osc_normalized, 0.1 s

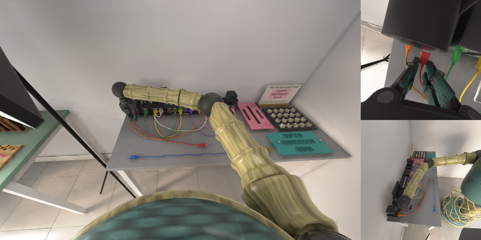R 759 286 61, 12 -1 -99, -1 -100 1, 19. Base. Camera 132 -4 644, 71 -3 -71, -5 -100 0

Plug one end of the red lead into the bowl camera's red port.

[0.024, 0.002, 0.001, 0.000, 0.000, 0.000, 1.00, 0.000, 0.000, 0.000]
